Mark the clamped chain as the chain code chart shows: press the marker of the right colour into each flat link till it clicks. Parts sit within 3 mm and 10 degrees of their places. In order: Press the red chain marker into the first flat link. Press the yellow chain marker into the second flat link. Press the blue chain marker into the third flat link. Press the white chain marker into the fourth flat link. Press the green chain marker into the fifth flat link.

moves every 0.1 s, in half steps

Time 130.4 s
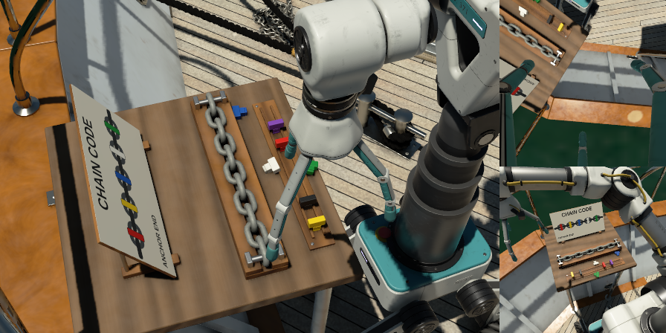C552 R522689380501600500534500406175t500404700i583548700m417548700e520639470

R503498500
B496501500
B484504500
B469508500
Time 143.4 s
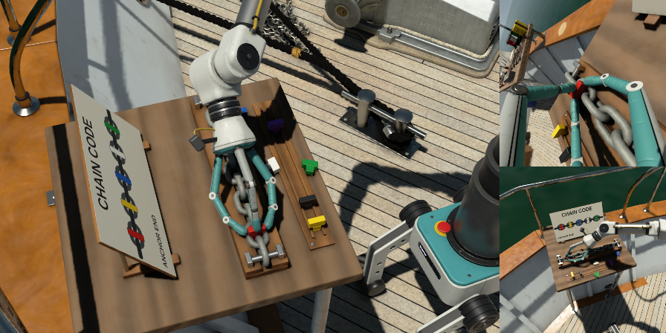C552 R501762419524557421482582554029t500480695i521497697m478497697e526689551

R507472489t500498500i501502500m499502500e499478496
R506472495i502501500m498502500
R504474499t500501500
R503480500t500499501i503507501m497507501
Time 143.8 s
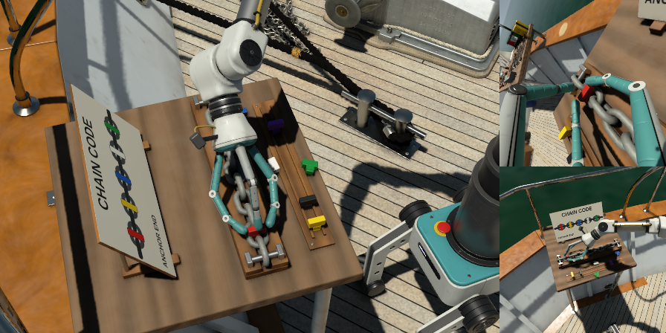C552 R502758418524558422482582555033t500479696i523499697m476499697e526685550

Rt500496503i502511502m499510502
Rt500494503i501511502m500511502
Ri500507501m500508501
Rt500497501i500504501
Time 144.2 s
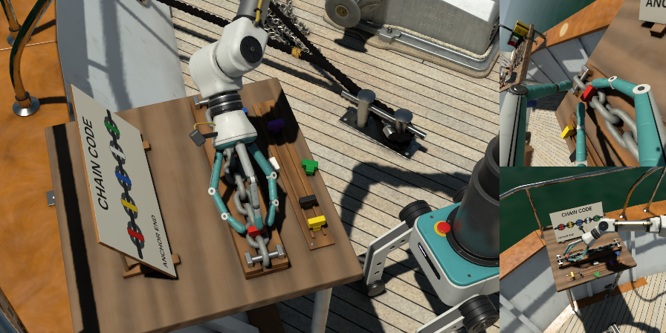C552 R502757418524558422482582555041t500474699i524511699m476511699e526685550

hold
R503496498t500498500i501502500m499502500
R504486499
R507474499t500499500
R524460504
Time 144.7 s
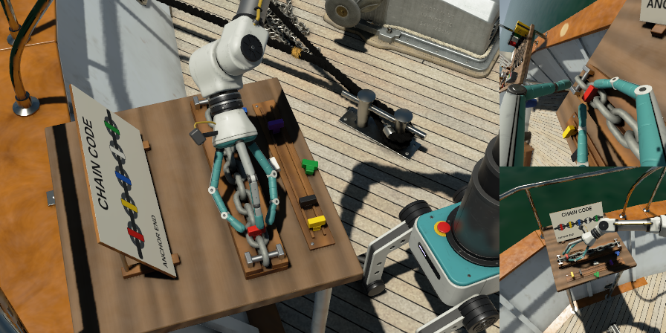C552 R502756418524558422482582555045t500471699i525514699m474514699e526684551

R547456511500502500500
R583476519499502498500
R615502527496504498500e518466555
R626524531495504497500
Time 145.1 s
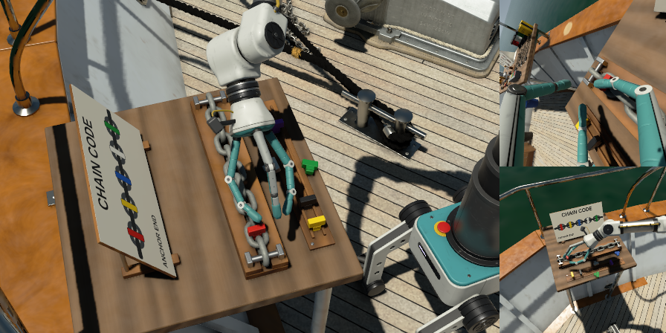C552 R512752420523557421483582554046t500471699i525514699m474515699e528678557

R622532529495504497500
R594534523
R564532513
R535522506
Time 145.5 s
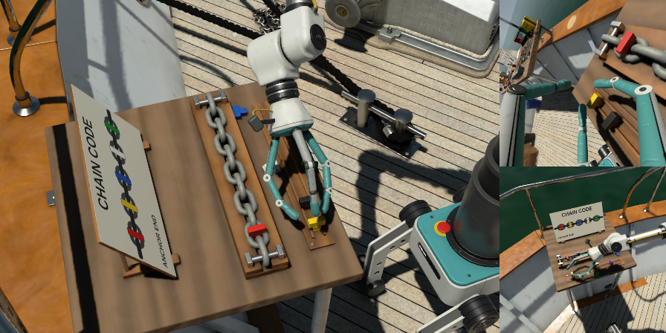C552 R527757424522555420485584553046t500471699i525514699m474515699e530674561

hold
hold
hold
hold
R503506500
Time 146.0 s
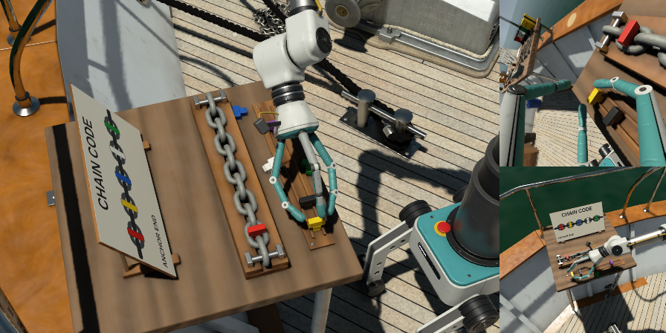C552 R529758424523555420485584553046t500471699i525514699m474515699e530674561

R503514500498500501500
R503522500
R503526500
R503522498
